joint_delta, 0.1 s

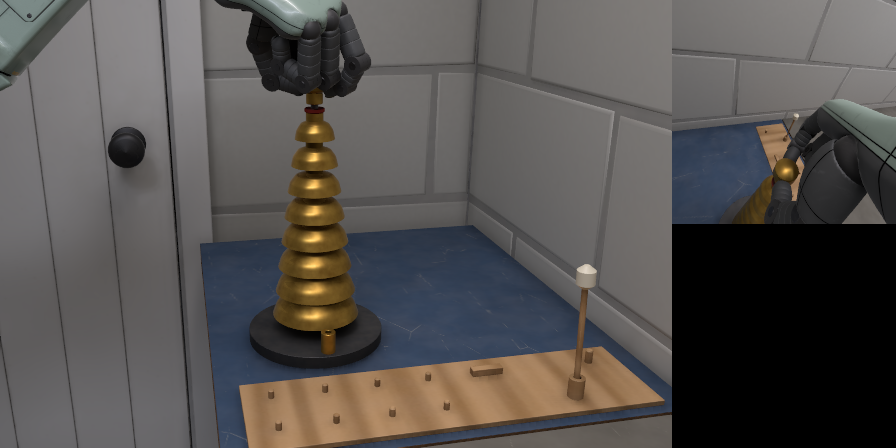R joints -2 7 125 -15 -95 47, 595 -6 283, 22 23 -95, 71 -70 -1, 10, tips 22 35 129, 24 76 130, 8 52 77, -14 50 68. Torso joints 837. Base. Camera 411 -748 400, 26 91 -32, 96 -27 0

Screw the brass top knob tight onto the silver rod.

R433523469357440662490t502509497i502490496m500501499r500500500 B500500500
